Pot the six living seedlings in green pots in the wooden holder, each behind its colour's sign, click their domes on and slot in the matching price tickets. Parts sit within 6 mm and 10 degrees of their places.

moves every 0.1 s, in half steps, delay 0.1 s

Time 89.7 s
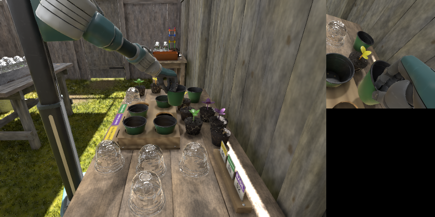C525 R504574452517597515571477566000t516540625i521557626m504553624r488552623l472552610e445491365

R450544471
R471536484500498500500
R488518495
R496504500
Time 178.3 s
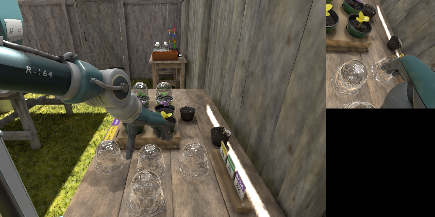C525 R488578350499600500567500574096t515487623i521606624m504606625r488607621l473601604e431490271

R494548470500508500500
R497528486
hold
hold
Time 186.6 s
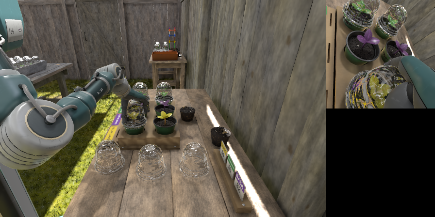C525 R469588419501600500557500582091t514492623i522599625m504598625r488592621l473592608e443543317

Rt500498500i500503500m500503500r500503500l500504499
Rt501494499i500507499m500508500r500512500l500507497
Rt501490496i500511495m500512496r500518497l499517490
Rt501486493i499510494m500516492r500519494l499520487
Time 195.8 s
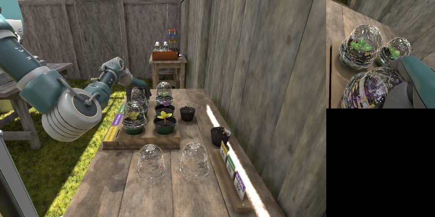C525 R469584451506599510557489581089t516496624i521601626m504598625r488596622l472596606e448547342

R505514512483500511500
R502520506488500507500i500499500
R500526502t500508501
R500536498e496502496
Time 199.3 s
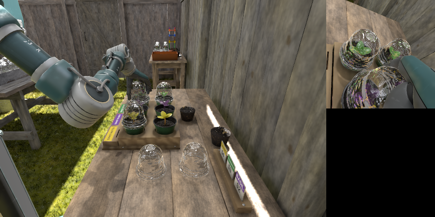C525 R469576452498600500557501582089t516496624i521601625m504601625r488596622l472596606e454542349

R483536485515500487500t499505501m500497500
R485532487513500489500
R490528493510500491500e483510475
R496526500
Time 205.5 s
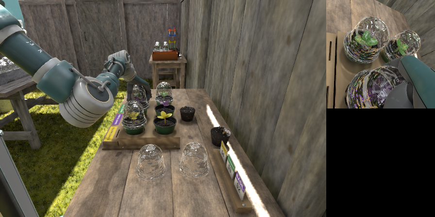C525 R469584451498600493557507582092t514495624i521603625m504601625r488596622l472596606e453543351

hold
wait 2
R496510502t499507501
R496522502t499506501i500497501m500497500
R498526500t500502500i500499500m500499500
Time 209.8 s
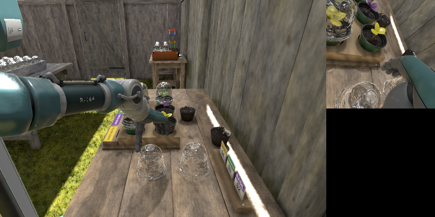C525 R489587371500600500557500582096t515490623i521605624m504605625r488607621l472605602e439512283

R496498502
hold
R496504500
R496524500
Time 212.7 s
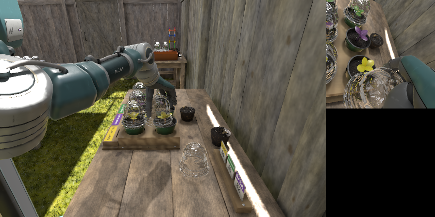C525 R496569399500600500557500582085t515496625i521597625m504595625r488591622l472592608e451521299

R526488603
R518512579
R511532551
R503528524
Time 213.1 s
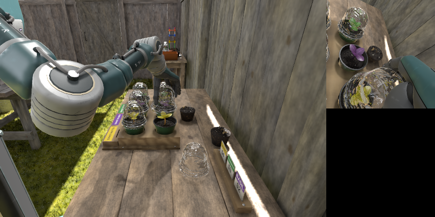C525 R501568418500600499557501582084t515497625i521597625m504595625r488591622l472592608e460527318

hold
hold
hold
hold
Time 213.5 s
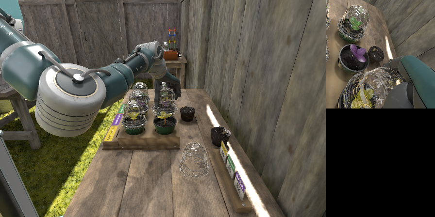C525 R502571419500600500557500582086t515495624i521598625m504596625r488591622l472592608e459529321

hold
hold
R498498502
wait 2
R504518506490500505500
R511536509481500511500
R513544513475500513500
R511540511477502511500
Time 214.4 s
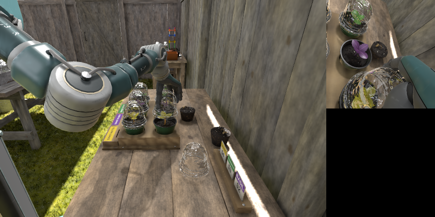C525 R503575420495600491557510582086t515495624i521598625m504596625r488591622l472592608e461529325

R504534506
R498526500
R491514490
R487506487502500498500
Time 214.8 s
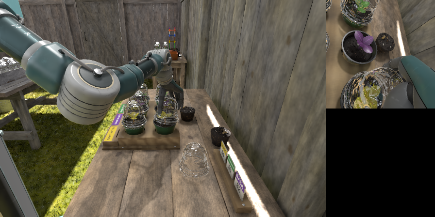C525 R504582421491598483557519580086t515495624i521598625m504596625r488591622l472592608e463529332

R487504487510498493500
R487506489515498489500
R489510489517500485500
R492512492517500487500
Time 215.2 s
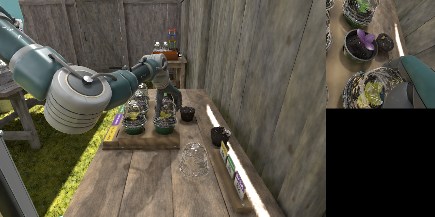C525 R502583418497599490557510582086t516495624i521598625m504596625r488591622l472592608e460531327

R496518496512500491500e485506479
R498524502
R500532504
R500542502t498504500i500497500
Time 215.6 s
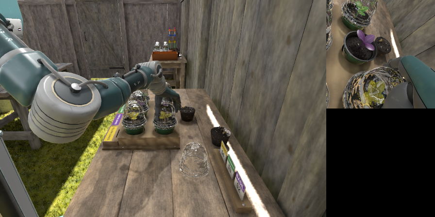C525 R502586418502600498557501582087t516494624i521598625m504595625r488591622l472592608e456533322

R500544500
R498542498
Rt500508502i500499501
R498538498
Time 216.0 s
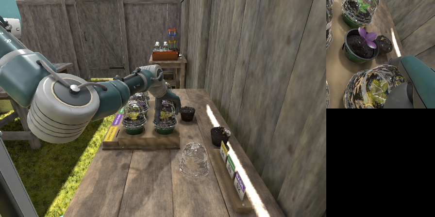C525 R502589418502600498557500582089t515492623i521598625m504595625r488591622l472592608e456534323

hold
hold
R498516498t500509502i500497501
R498496498t500510502
R498480498
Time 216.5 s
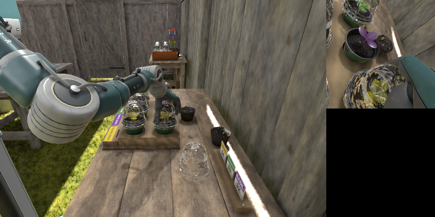C525 R502589418502600497557501582091t515492623i521599625m504596625r488591622l472592608e456534323

R498466500i499496501
R496466500
R494480500
hold
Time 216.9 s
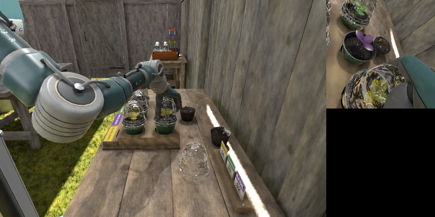C525 R502584418502600497557501582090t515493624i521599625m504597625r488591622l472592608e457532322

hold
R498498502
R498504502
R498516502
R496524500t500504501i500498500m500498500
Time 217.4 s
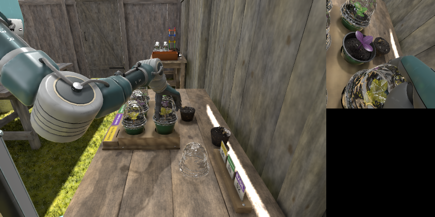C525 R502584418502600497557501582090t515493624i521599626m504597625r488591622l472592608e457532322

R496520500t500499500i500499500m500499500
R498510500i500501500m500501500r500501500l500501500
Rt500499500m500502500r500502500l500502499
Rt500498500m500503500r500503500l500503499
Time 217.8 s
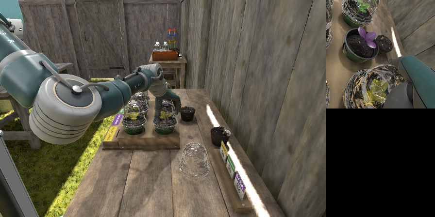C525 R502588418502600497557502582092t515492623i521600625m503597625r488591622l472592608e456534322

Rt500498500i500501500m500503500r500504500
R498500502t500494499i500509497m500509500r500512500l500510495
Rt500488495i500515493m500513497r500517496l500515491
Rt500484491i499520488m501516493r500520493l500518488
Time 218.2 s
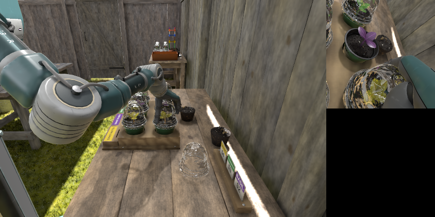C525 R502588418502600497557502582096t515485622i521607623m503605625r487602622l473598606e456534323

Rt500482487i500519486m501515490r500518491l498519486
Rt500484485i500509492m500512491
Rt502489489i500501499r500508494
Rt499500500l499504496
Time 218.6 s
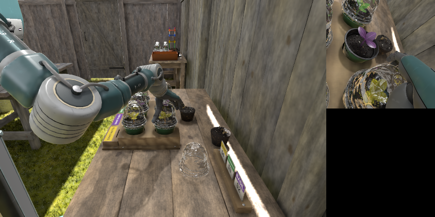C525 R502588418502600497557501582096t515463607i521626610m504623614r487622612l471618592e456534323

Rt499505505i500499501
Rt498506505
R496494500t500504503
R496468500
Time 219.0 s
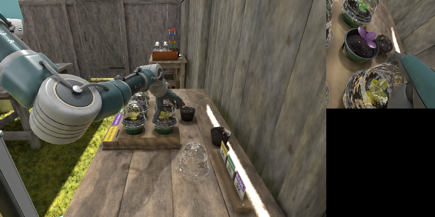C525 R502588418502600497557501582096t515467610i521624612m504625613r487625609l470621589e456534323

R498436500
R500410498
R502404492t500503502i500497502m500497502r500497502l501497503
R516422465500504500500t500508505i500491506m500492506r500492506l502492507
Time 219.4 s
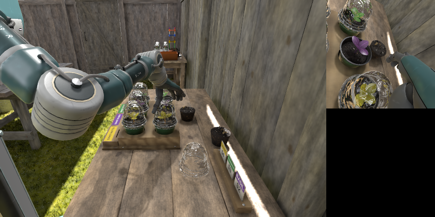C525 R502575417502600497558501582096t515469611i521625612m504625613r487625609l470621589e458530321

R535452436500508502500t500512508i500488509m500488509r500488509l501489509e505462450
R545488415502510502500i500489508m500489508r500489508l501490508e493468438
R549510411502510500500i500489506m500489506r500489506
R547528411502510500500t500503501i500493504m500494503r500494503l500495504
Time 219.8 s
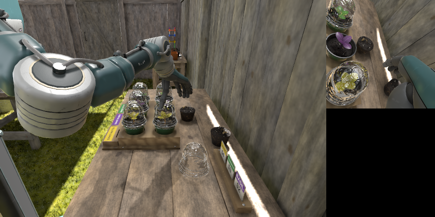C525 R510567404501600498562501579096t515480619i521612621m504612623r487612619l472609599e459523313

R545536415502510500500t500504502i500496502m500496502r500496502
R545540415502510500500t500502501i500499500m501500500
R544544418500510500500t500502500i500497501m500498501
R544546421500510500500t500504502i500500501m500499500
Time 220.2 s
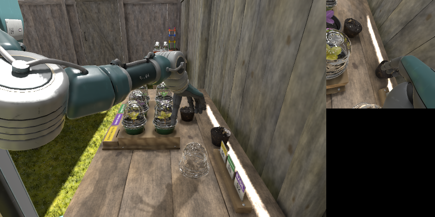C525 R520575387501600499567500574096t515484621i521606624m504607625r488607621l472605602e455521303

R536548432502508500500t500503501
R525550453502506500500t500504501i500499500m500499500
R513548473500504500500t500501500i501500500m500501500
R504530492t500501501i500502499
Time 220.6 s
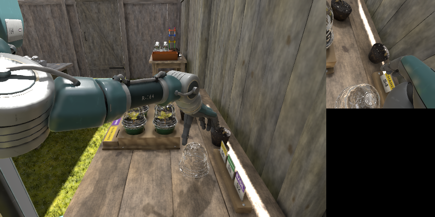C525 R526585374500600500570500571096t515489622i521603625m504606625r488607622l472605602e452521299

R500510498
Rt501500500i500503499
Rt500499500
hold
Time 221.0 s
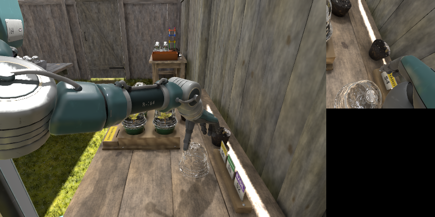C525 R527588374500600500571500571096t515488623i521603625m504607625r488607622l472605602e452522300

R494512500
R490534499
R488556499
R494566500
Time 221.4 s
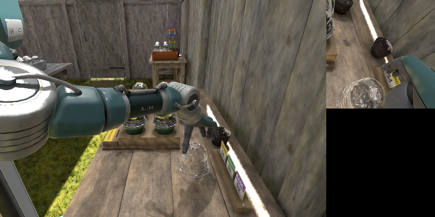C525 R526592373500600500571500571096t515487623i521605624m504607625r488607622l472605602e451523301

R496566502t500505501i500494501m500494500r500494500l500496502
R498558502t500511502i500489501m500489500r500489500l501492504
R498538500t500513501i500489500m500487500r500488500
R498518500t500506500i500495499m500489500r500490500l500497502
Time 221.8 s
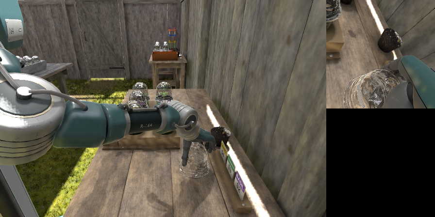C525 R526605373500600500571500571087t515495624i521596627m504598625r488598622l472599605e450528305

Rt500500501i500507499m500495500r500495500
Rt500505501i500498500m500499500r500496500l500496502
Rl500494503
hold
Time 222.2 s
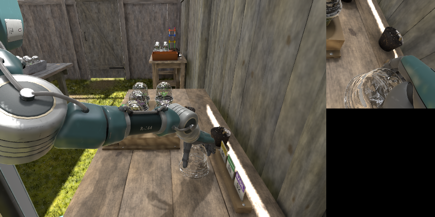C525 R526606373500600500571500571085t515495624i521596625m504594625r488590622l472595607e450529306

hold
hold
R496464502e505480486
R494426504
R495390510
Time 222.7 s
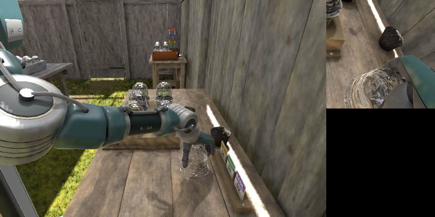C525 R526604373500600500571500571084t515496624i521596625m504594625r488589622l472591608e450528305

R489382517
R486380529
R484386541
R481396557
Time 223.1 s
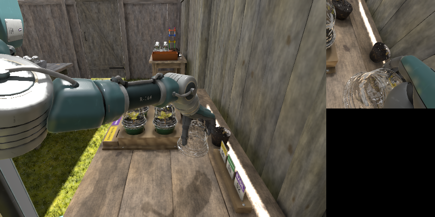C525 R525582376500600500571500570083t515497624i521596625m504594625r488589622l472591608e452520299

R476404569
R471418586
R467434598
R466452606500498502500
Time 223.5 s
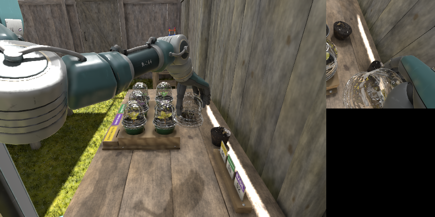C525 R521563389500600500571500570083t515497624i521596625m504594625r488589622l472591608e457518303

R464466610e538508574
R462478614
R462486616
R462494616
